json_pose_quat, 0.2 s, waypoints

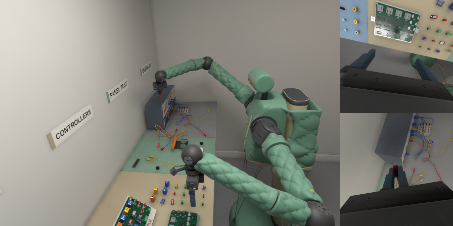R 841 -248 420, 27 -55 -79, -90 -44 0, 12. L 455 700 255, 0 0 -100, 0 -100 0, 110. Base. Camera 342 1438 987, 23 -89 -40, -97 -20 -10
{"right": {"position": [0.841, -0.248, 0.420], "rotation": [0.173, 0.801, -0.502, 0.275], "gripper": 0.012}, "left": {"position": [0.455, 0.700, 0.255], "rotation": [0.000, 1.000, 0.001, -0.001], "gripper": 0.110}, "base": [0.000, 0.000, 0.000]}

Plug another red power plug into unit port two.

{"right": {"position": [0.842, -0.258, 0.474], "rotation": [0.171, 0.813, -0.471, 0.296], "gripper": 0.000}, "left": {"position": [0.456, 0.699, 0.255], "rotation": [-0.001, 1.000, 0.001, -0.001]}}
